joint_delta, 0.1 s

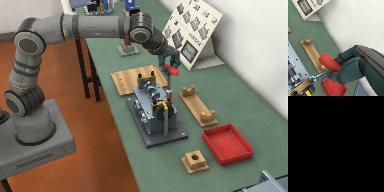R joints 58 18 29 76 16 59 -43, 505 -216 255, 1 -1 -100, 99 11 1, 4, tips 13 29 104, 20 47 105, 5 44 105. Torso joints 515. Base. Camera 54 -957 784, 35 73 -59, 89 -46 -4

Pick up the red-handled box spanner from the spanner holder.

R472467474539464450610496t501506499i499496499m501499499
